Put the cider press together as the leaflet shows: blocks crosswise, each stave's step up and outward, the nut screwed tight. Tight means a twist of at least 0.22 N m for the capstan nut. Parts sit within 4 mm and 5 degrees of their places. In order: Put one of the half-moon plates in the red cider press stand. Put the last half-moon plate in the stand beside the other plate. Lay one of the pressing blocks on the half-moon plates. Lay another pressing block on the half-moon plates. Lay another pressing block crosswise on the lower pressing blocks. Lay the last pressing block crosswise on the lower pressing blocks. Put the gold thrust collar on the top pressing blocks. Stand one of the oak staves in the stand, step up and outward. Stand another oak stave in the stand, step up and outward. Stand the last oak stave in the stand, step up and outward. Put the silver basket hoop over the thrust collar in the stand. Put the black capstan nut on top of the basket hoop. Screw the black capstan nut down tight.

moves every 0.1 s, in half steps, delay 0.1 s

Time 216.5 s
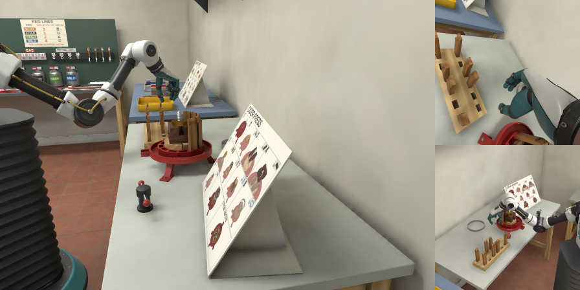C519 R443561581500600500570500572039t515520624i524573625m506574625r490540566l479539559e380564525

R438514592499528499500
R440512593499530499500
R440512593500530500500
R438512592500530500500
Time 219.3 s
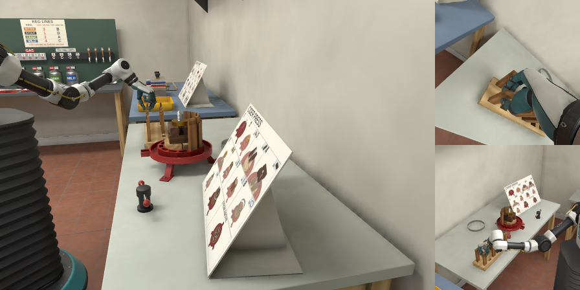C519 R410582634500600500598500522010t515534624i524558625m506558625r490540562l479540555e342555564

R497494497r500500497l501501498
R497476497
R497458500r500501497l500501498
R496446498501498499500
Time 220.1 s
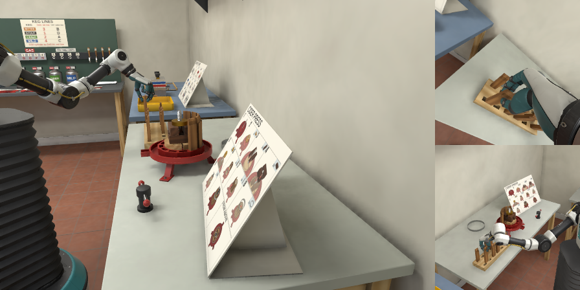C519 R408570627500600502596500528010t515533624i524558625m506558625r490541557l478542551e340557563

R478470410504480502500t500511497r500501499
R489478398501478504500
R501486391498476507500
R520488387497472506500
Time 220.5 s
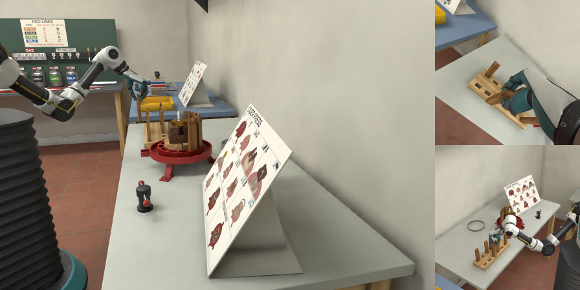C519 R406566607497600504591501542010t515533624i523558625m506558625r490542556l478542551e340568555

R535488392497470506500
R551488402496470507500
R562490417494472506500
R565494441497474503500
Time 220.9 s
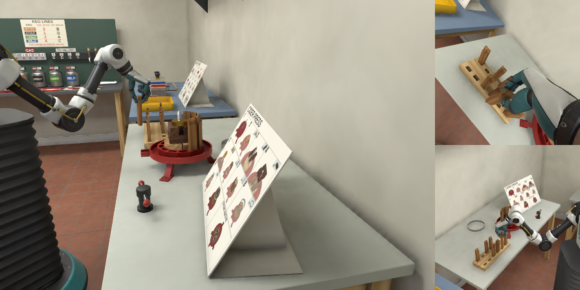C519 R416564587493600500580506560010t514533624i523558625m506558625r490542556l478542551e360573538

R563498465500476500500
R568506482503474494500
R574510488506472492500
R565508485507474493500
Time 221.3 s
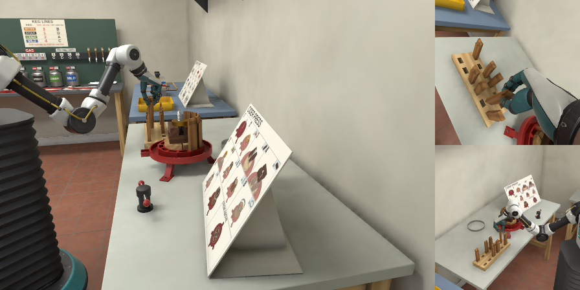C519 R431566582495600500567503574010t514533624i523558625m506558625r490542556l478542551e374570524

R549500476504478496500
R529492455501476499500
R517482434500472500500
R514476413500466503500
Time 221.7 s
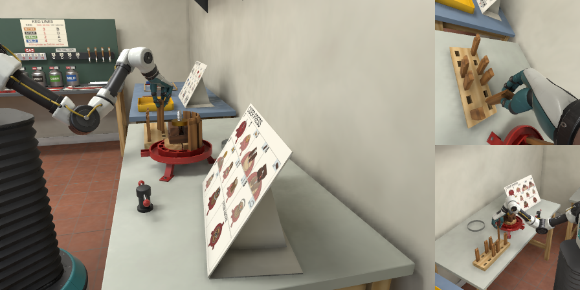C519 R439566573496600500553502585010t514533624i523558625m506558625r490542556l478542551e384566508

R515472403500462503500
R515472397497460503500
R514470399497460503500
R514472401497460503500
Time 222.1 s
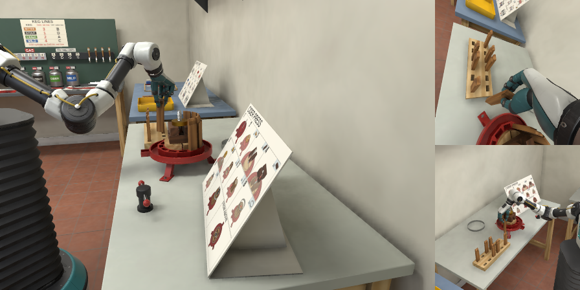C519 R443561553495600497527504596010t514533624i523558625m506558625r490542556l478542551e393551479

R515470400497460503500
R515470400497460503500
R515470400497460503500
R515472400496462501500
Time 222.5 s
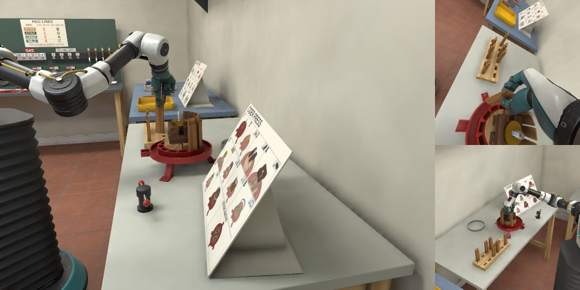C519 R446556532495600493499507600010t514533624i523558625m506558625r490542556l478542551e395532462

R514472401496462501500
R512472403496462501500
R511476410497464500500
R510482427497472500500
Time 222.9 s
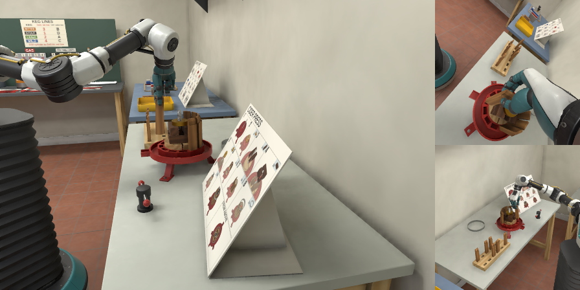C519 R450551514497599490476508597010t514533624i523558625m506558625r490542556l478542551e394524458

R513492447499482501500
R528510468503494500500
R546528481506506497500
R564542486510514496500i499496499r500501500
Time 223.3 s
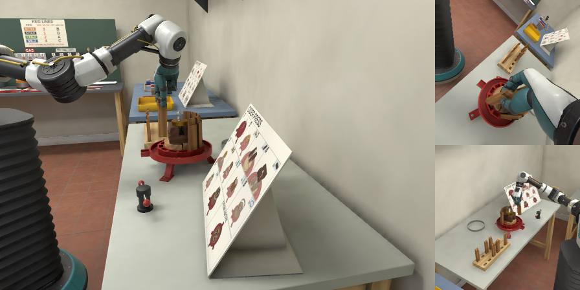C519 R455551504498600492466507594010t514533624i523558625m506558625r490542556l478542551e396525461

R571548488511518497500
R557544493509514497500
R533532497506510497500
R511514497
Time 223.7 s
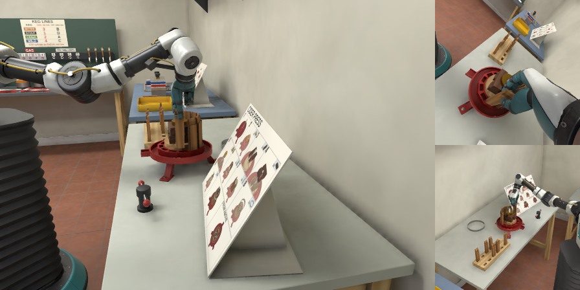C519 R469562502499600500477499597010t514534624i523559625m506558625r490543556l478542551e401529478

hold
R496496501
R496496501499500499500
hold
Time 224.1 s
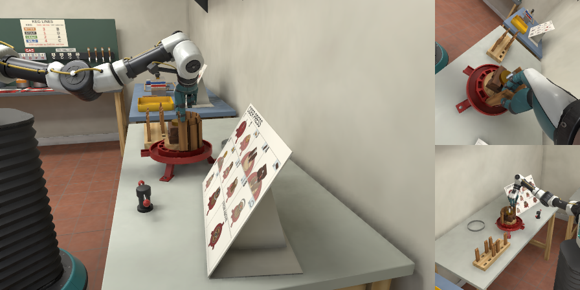C519 R470562502500600500478500597010t514534624i523559625m506558625r490543556l478542551e401529480

hold
hold
hold
R489496500
R487496501
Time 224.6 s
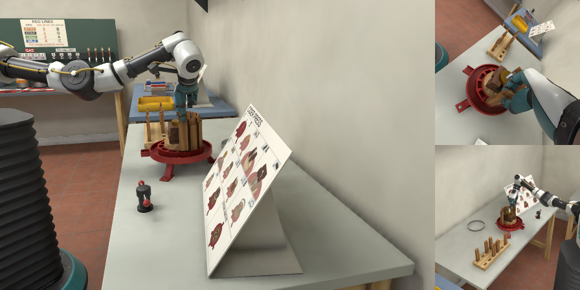C519 R470562502500600500477500597010t514534624i523559625m506558625r490543556l478542551e401529480

R489496500
hold
hold
hold
